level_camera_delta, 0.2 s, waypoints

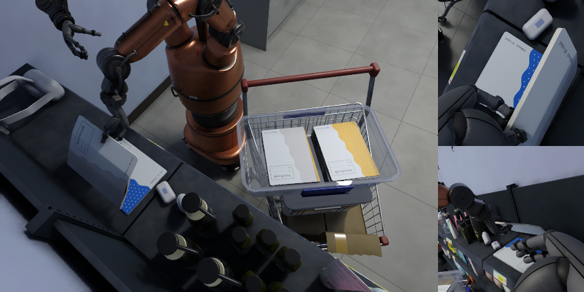R -480 492 709, 89 40 -20, -20 -5 -98, 81, tips 13 -10 103, 18 89 104, 3 90 105, -11 90 102. L -380 561 359, -63 34 -69, -34 -93 -16, 0, tips 11 -34 104, 17 -49 103, 2 -45 105, -10 -42 101. Camera 1757, -9 86 50, 100 10 0

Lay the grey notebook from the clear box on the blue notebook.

R500500500501500500500i500500500r500500500 L505526501499499500499t497474486i500510496m502512494r500502499
